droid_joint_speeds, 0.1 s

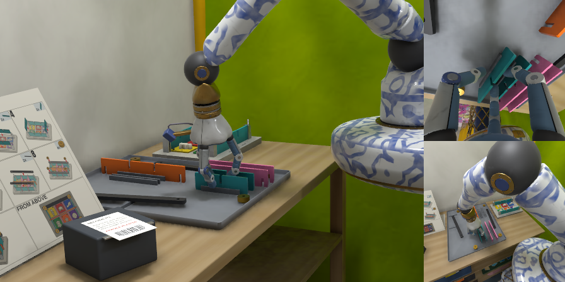R joints -58 47 -25 99 15 46 118, 424 261 840, -2 -17 -98, 0 -98 17, 35, tips 0 -26 146, 22 13 146, -22 13 146. Torso joints 538. Base. Camera -255 1605 1286, 44 -87 -24, -89 -45 -4

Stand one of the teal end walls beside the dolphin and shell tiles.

[0.00, 0.00, 0.00, 0.00, 0.00, 0.00, 0.00, 0.77, 0.000, 0.030, 0.005, -0.025, -0.016, 0.000, 0.031, -0.013, 0.000, 0.000, 0.000, 0.000, 0.00]
